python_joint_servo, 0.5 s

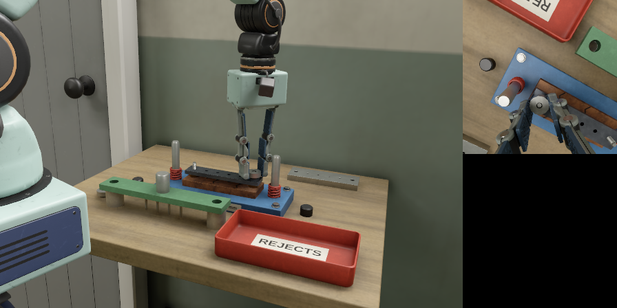R joints 3 29 -5 111 3 40 108, 484 -58 81, 0 -1 -100, -89 46 -1, 26. Torso joints 382. Base. Camera -134 -499 355, 74 59 -31, 63 -77 3
arm.servo_j([0.053, 0.506, -0.086, 1.933, 0.053, 0.699, 1.883])
arm.gripper.move(0.026)
torso.move(0.382)
base.move(0.000, 0.000, 0.000)

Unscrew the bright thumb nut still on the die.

arm.servo_j([0.271, 0.505, 0.183, 1.944, -0.152, 0.701, 0.959])
arm.gripper.move(0.000)
